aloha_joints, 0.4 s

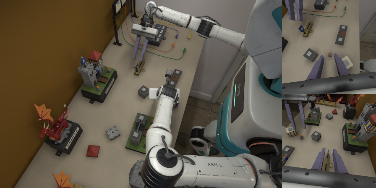R joints 67 38 -43 55 -79 94 -76, 591 -225 951, 4 72 -70, 100 -4 1, 29. L joints 107 22 -115 112 -93 35 20, 418 -75 912, 16 -54 -83, -96 -29 0, 40. Torso joints 335. Base. Camera 349 447 1715, 17 -51 -84, -95 -31 0
[1.869, 0.380, -2.002, 1.959, -1.623, 0.603, 0.342, 0.31, 1.161, 0.664, -0.756, 0.964, -1.372, 1.632, -1.318, 0.23, 0.335, 0.000, 0.000, 0.000]

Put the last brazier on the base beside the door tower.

[1.819, 0.353, -1.971, 1.887, -1.520, 0.599, 0.133, 0.31, 1.161, 0.664, -0.755, 0.963, -1.371, 1.632, -1.319, 0.23, 0.335, 0.000, 0.000, 0.000]
